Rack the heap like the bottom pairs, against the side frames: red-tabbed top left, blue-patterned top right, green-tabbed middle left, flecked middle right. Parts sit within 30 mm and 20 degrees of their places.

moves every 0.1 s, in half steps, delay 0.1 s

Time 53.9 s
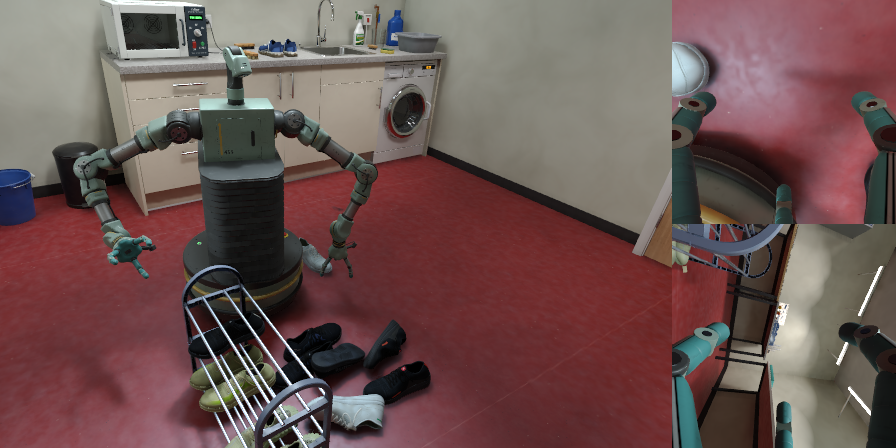C529 R344710548562487423473404494117t500434647i558533646m443533646e280663626 L518795666498599512587507451142t500579647i568461646m432461647e543671673

B504509441
B505511433
B506512427
B506512422
B507512420
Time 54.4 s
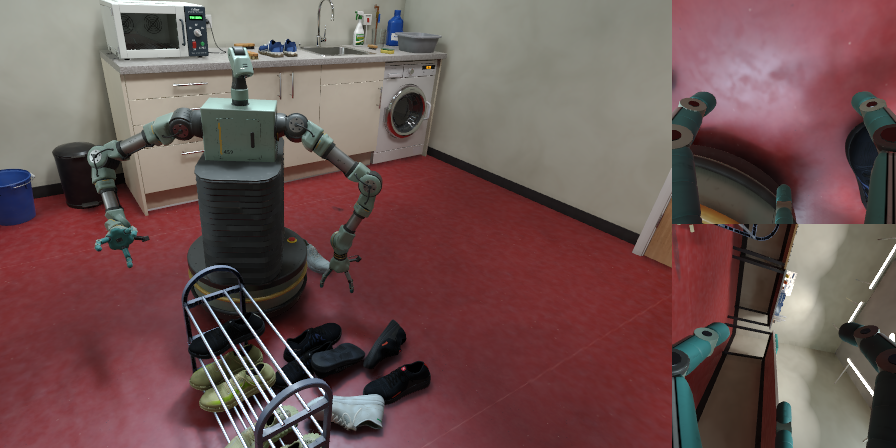C529 R323710565543487411473404501117t500434647i558533646m443533646e278663654 L520795640501599512573508432142t500579647i568461646m432461647e546671643

B507512421
B506511424
B505511428
B505510435
B504509444
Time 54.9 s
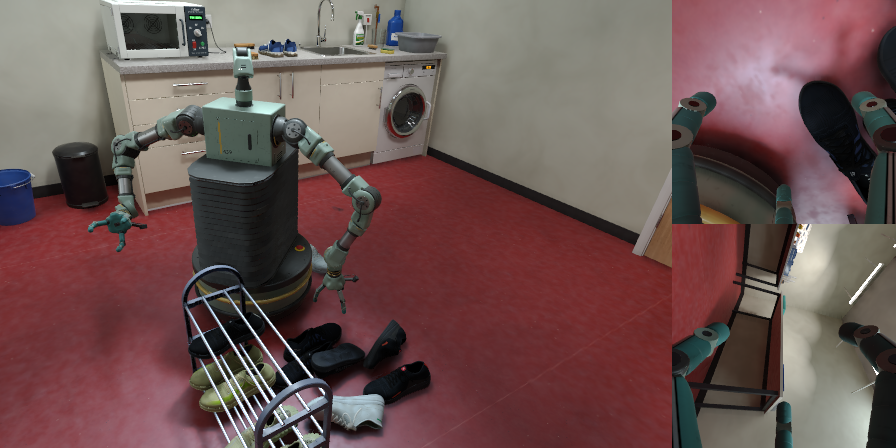C529 R304710591517487402474404508117t500434647i558533646m443533646e286663689 L514795609504599511552508415142t500579647i568461646m432461647e539671604

B503507455
B502505466
B502503479
hold
hold
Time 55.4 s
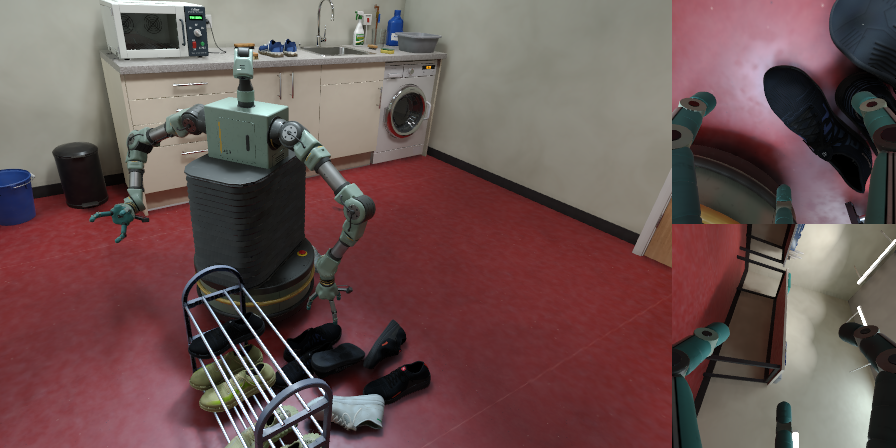C529 R298710605504487401475404512117t500434647i558533646m443533646e294663707 L508795595505599511540508409142t500579647i568461646m432461647e531671585

hold
hold
L497504489498502499500t500498500i499501501m501501500
L495508477496504499500t500493502i491505503m508505503
L495508477t500498500i498501500m502501500
L498502487496502499500t500494501i491505502m509505502
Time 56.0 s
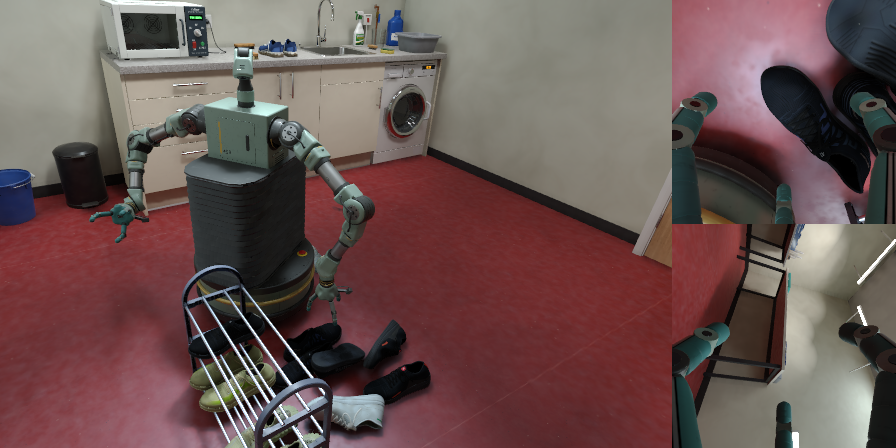C529 R298710605504487401475404512117t500434647i558533646m443533646e294663707 L508796594506599510540507408137t500576647i566462647m434462647e531672584

Lt500486502i482510503m518510503
L500498500t500499500i498501500m502501500
Lt500506498i508495497m492495497
hold
Lt500508499i510494498m490494498
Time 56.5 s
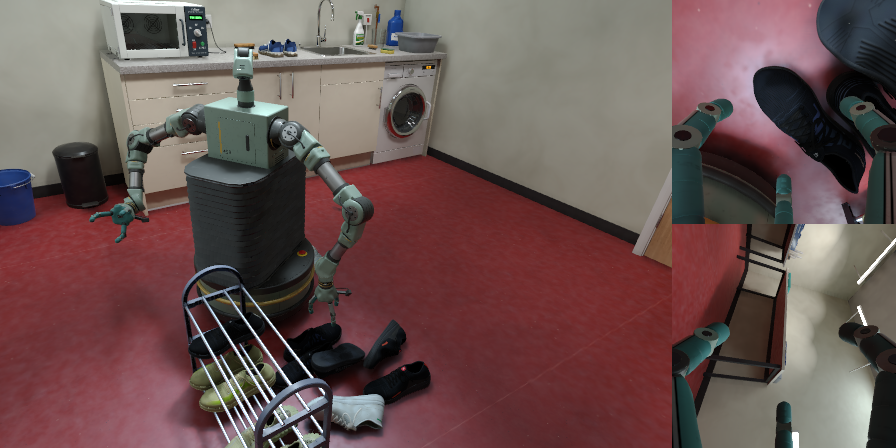C529 R298710605504487401475404512117t500434647i558533646m443533646e294663707 L508796592506599508539505408121t500571648i558466649m442466649e530672584

hold
Lt500503500
hold
hold
hold
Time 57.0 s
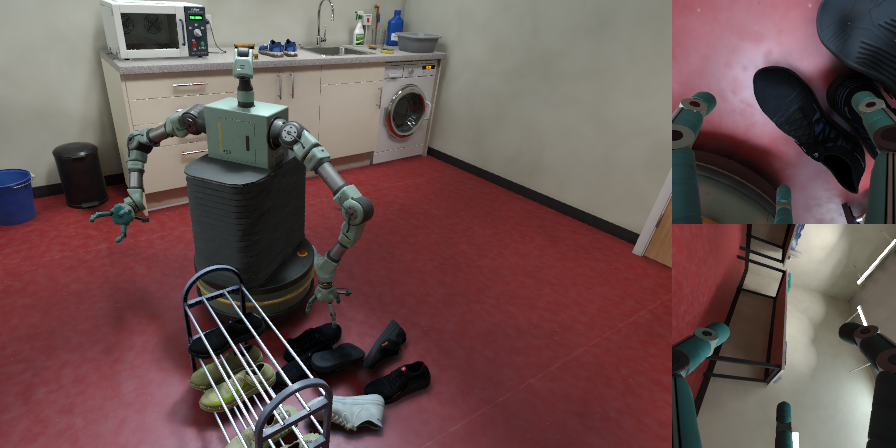C529 R298710605504487401475404512117t500434647i558533646m443533646e294663707 L508796592506599508539505408142t500579647i568460647m432460647e530672584

hold
hold
B502501499
B507502498
B511503498
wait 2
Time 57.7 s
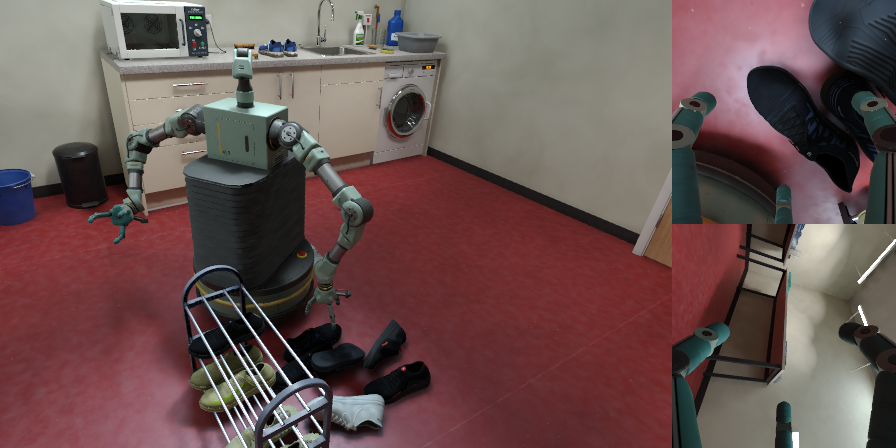C529 R297711602504487401475404512117t500434647i558533646m443533646e294663705 L507796588506599508538505408142t500579647i568460647m432460647e529672581

hold
hold
hold
hold
hold
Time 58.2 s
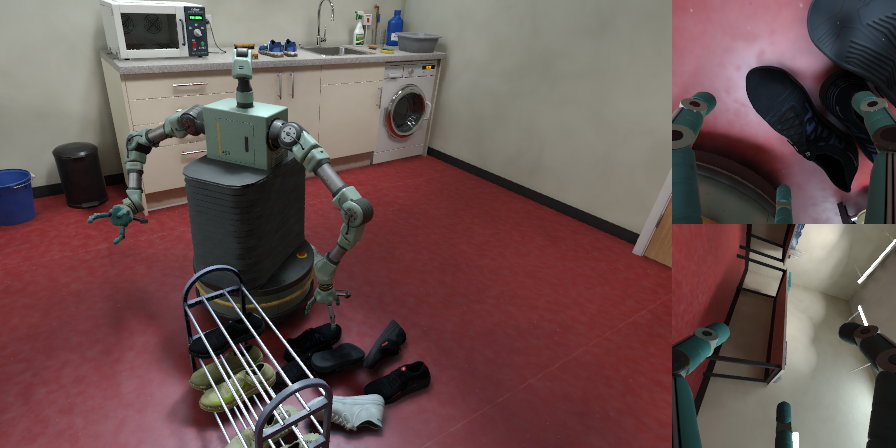C529 R298710602504487401475404512117t500434647i558533646m443533646e294663705 L507796588506599508539505408142t500579647i568460647m432460647e529672581

hold
L503528509
L506560519
L508586526500498500500
L508592526
L508586521e444570528
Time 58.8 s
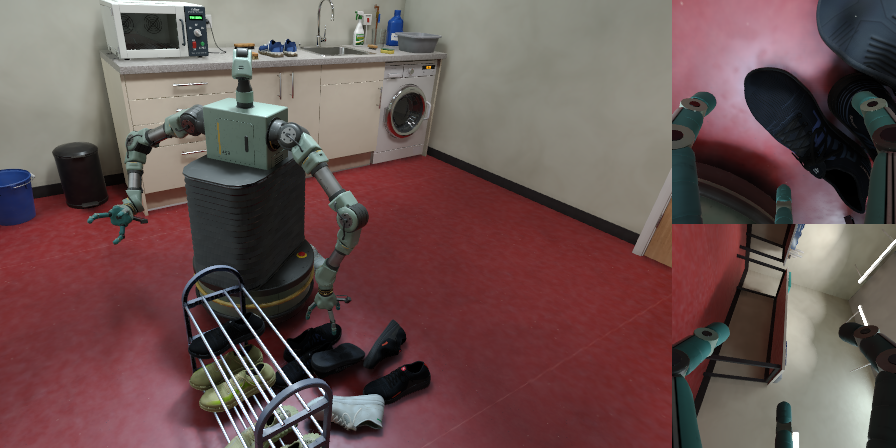C529 R298710602504487401475404512117t500434647i558533646m443533646e294663705 L508806591506599508539505408142t500579647i568460647m432460647e526679583

L506578515e440564522
L507570511
L506568508500500500500
L505562510
L503554503
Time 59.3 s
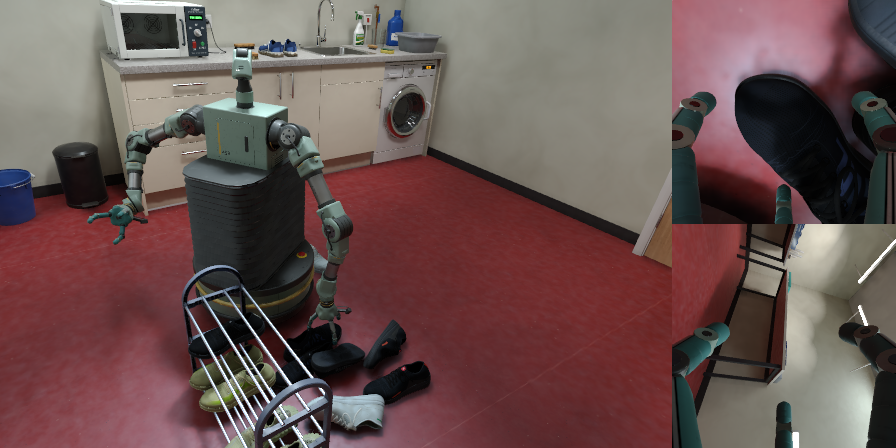C529 R298710602504487401475404512117t500434647i558533646m443533646e294663705 L510823595506599509539506408142t500579647i568460647m432460647e513693589

L501534498
hold
hold
hold
hold
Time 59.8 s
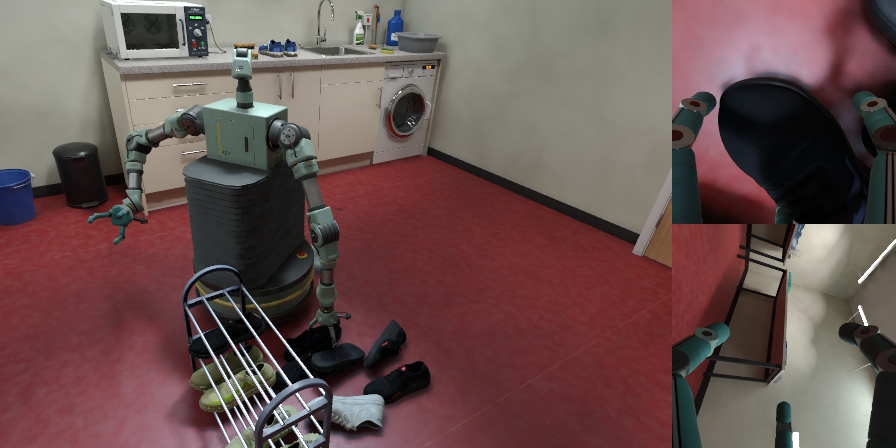C529 R297710602504487401475404512117t500434647i558533646m443533646e294663705 L510829594506599508539505408142t500579647i568460647m432460647e502700591

hold
hold
L501498503
L501498504
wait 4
L500502500
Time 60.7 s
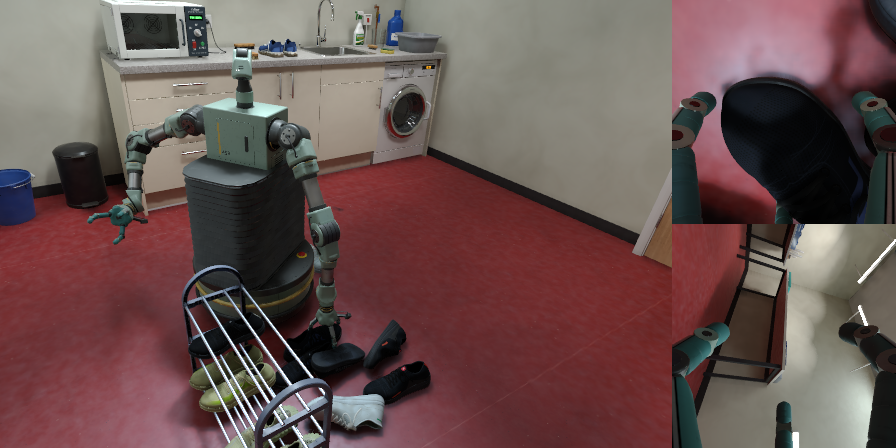C529 R297710602504487401475404512117t500434647i558533646m443533646e294663705 L510829595506599508539505408142t500579647i568460647m432460647e502700591

L500504500
L500504500
L500504500
L502504501
L498506499
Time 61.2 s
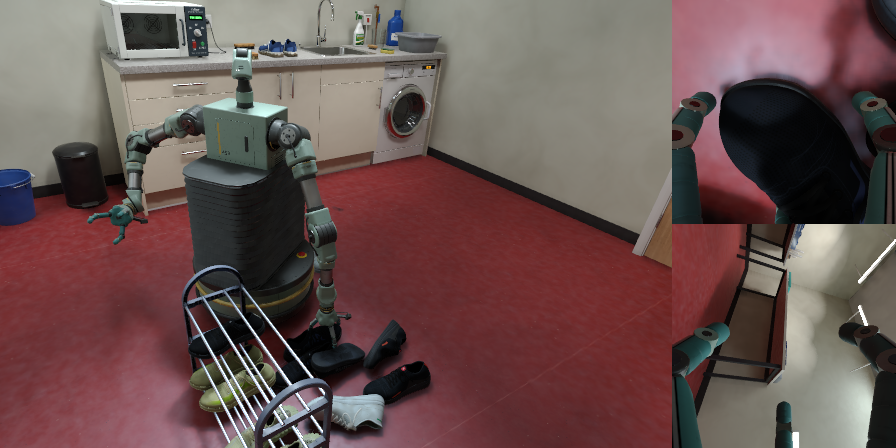C529 R297710602504487401475404512117t500434647i558533646m443533646e294663705 L510830595506599508539505408142t500579647i568460647m432460647e500701591

L499506497
L499504497
L500504500
L500504500
L499506502
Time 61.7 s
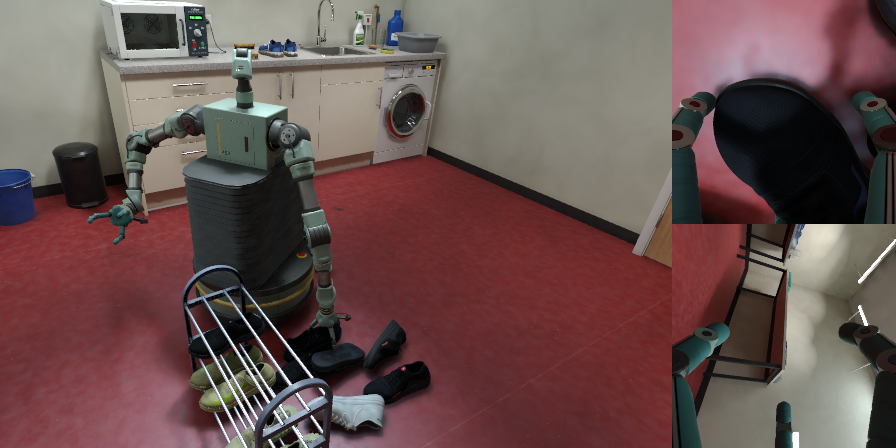C529 R297710602504487401475404512117t500434647i558533646m443533646e294663705 L510831595506599508539505408142t500579647i568460647m431460647e495703592

L500498500500500500500e500500500
hold
Lm501502500
hold
Lm501502500
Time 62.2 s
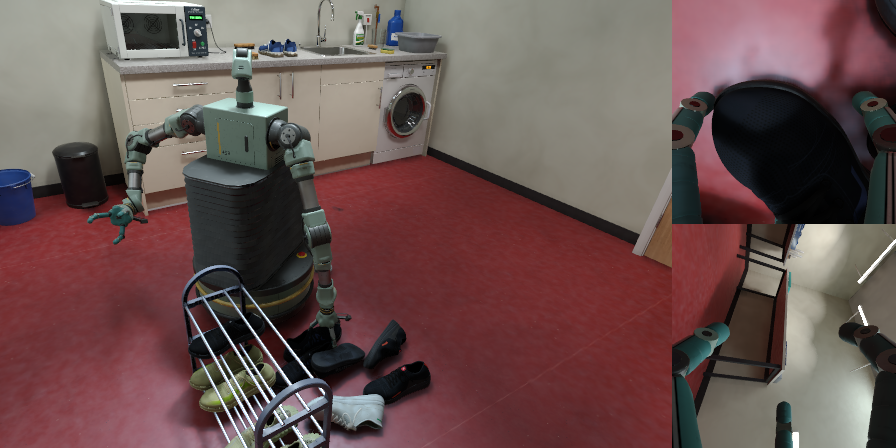C529 R297710602504487401475404512117t500434647i558533646m443533646e294663705 L510831594506600508539505408142t500580647i568460647m431460646e495704593

hold
Lt500499500
L502494501m500500501
L500488500t500498500i499501500m502501500
L501486498t500490500i492505500m510505500
Lt500488500i490506500m510505500
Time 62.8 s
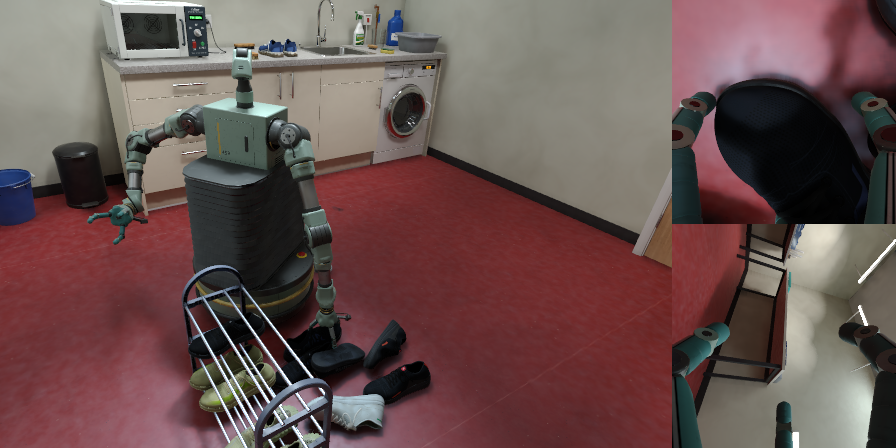C529 R297710602504487401475404512117t500434647i558533646m443533646e294663705 L510831595506599508539505408141t500578647i568460647m432461647e497703592

Lt500490500i490506500m510505500
Lt500494500i502499500m498499500
Lt500496500i503498500
Lt500495500
Lt500494500
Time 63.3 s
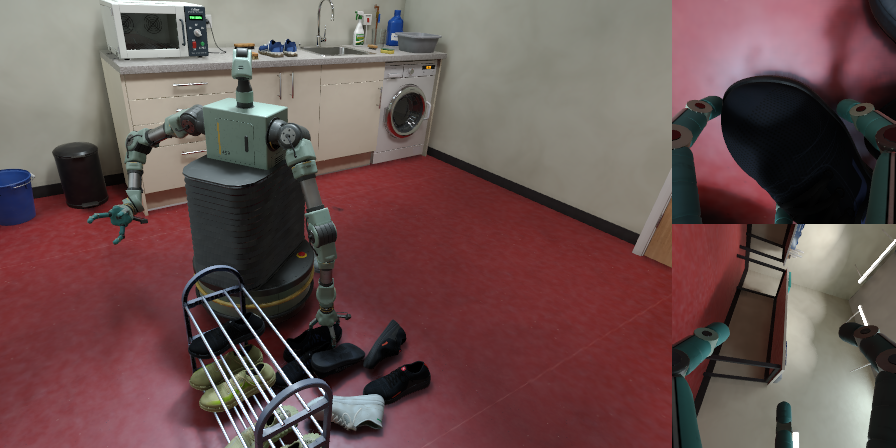C529 R297710602504487401475404512117t500434647i558533646m443533646e294663705 L510830594506599508539505408122t500564647i562464647m439464647e500701591

Lt500493500
Lt500503500i497502501m503502501
Lt500489500i476514502m524514502
Lt500474498i457525498m543525498
Lt500464494i449529491m551530491
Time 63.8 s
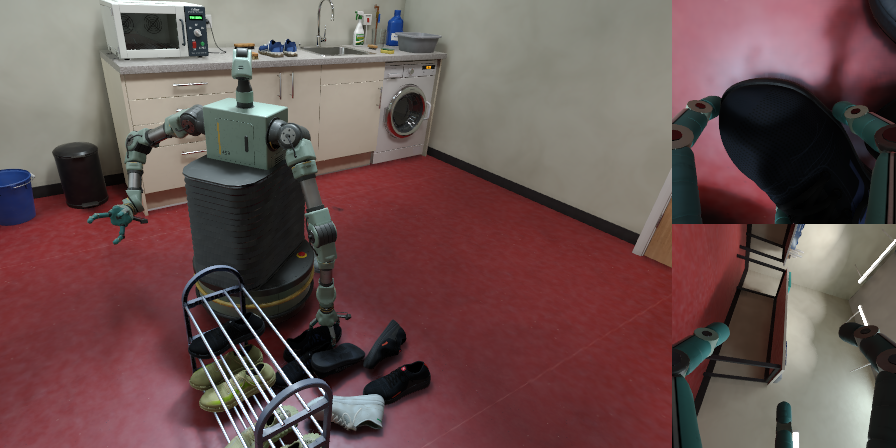C529 R297710602504487401475404512117t500434647i558533646m443533646e294663705 L510830595506599508539505408115t500560647i559466648m441466648e500701591

Lt500463494m544529491
Li454527491m538529492
Lm534529492
Li457527491
hold
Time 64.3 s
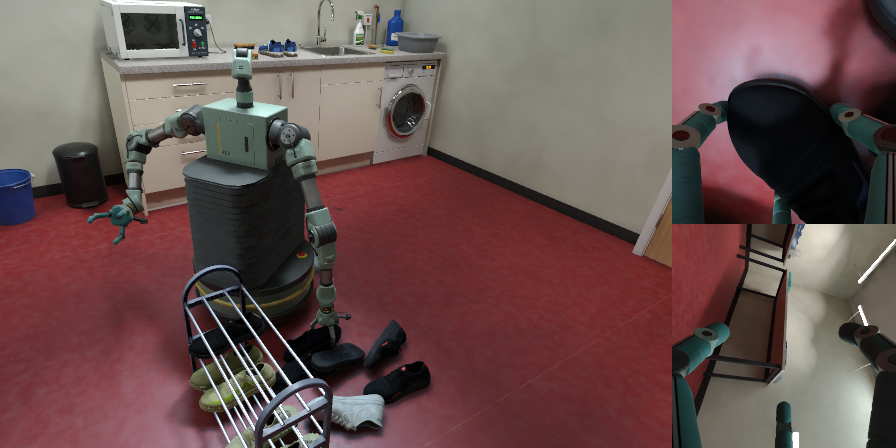C529 R297710602504487401475404512117t500434647i558533646m443533646e294663705 L510829595506599508539505408100t500557647i552470649m453470649e500701591

L500500500500498500500
Lt500465494i459527491m534526492
Li460528491
hold
Li461528491m533525492
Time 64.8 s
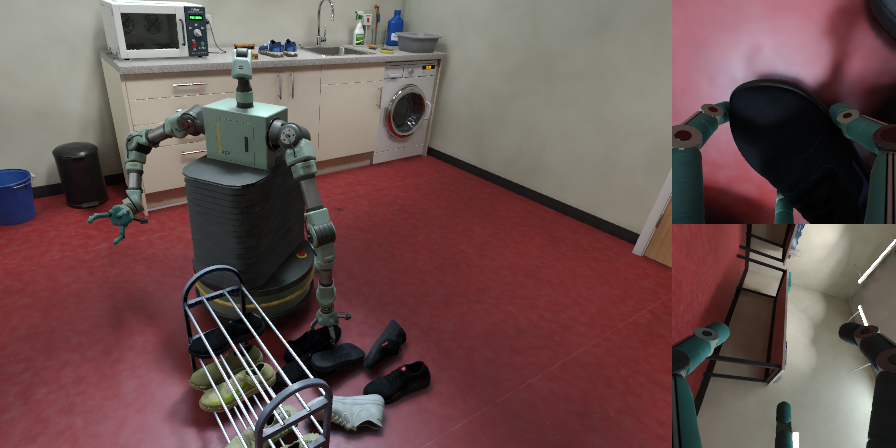C529 R297710602504487401475404512117t500434647i558533646m443533646e294663705 L510829595506599509539506408097t500557647i551471649m453473649e499701590

hold
Li462529491
hold
L501500498
Lt500464494i462530491m532525492
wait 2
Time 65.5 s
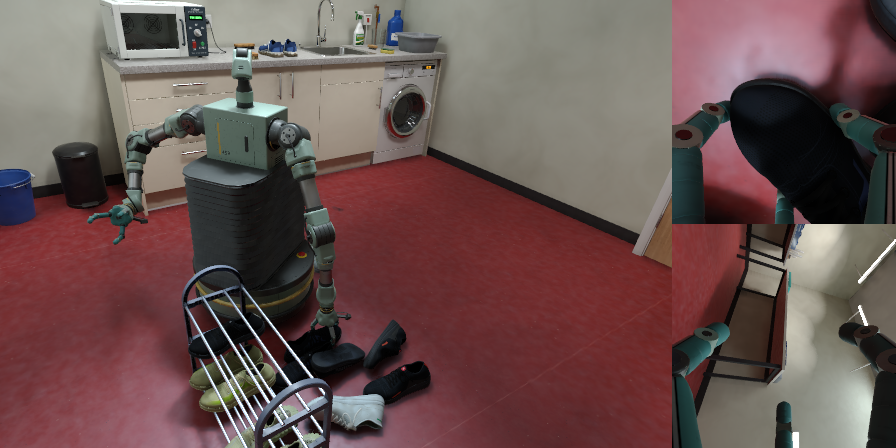C529 R297710602504487401475404512117t500434647i558533646m443533646e294663705 L510829594506599509539506408097t500557647i551472649m453474649e498701590

L484496503t500464493i463530490m531525492
L469490505
L455474508500500500500t500463493m530524492
L451448501
L453422497t500462493i464531491m529524493
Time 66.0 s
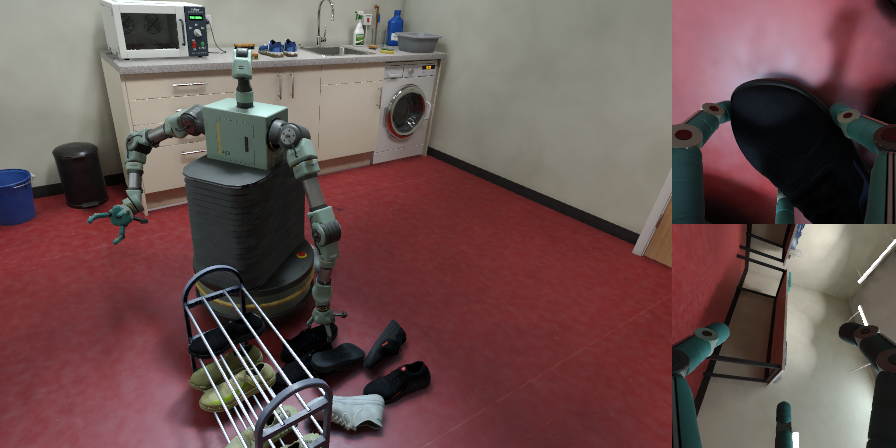C529 R298710602504487401475404512117t500434647i558533646m443533646e294663705 L505827596507599510540506408097t500557647i551472649m453474649e503699590

L458400493
L466388493497502503500
L480384498497504503500
L496384494499510504500e568420472
L525388489499518504500t500461492i465532490m528524493e566412473
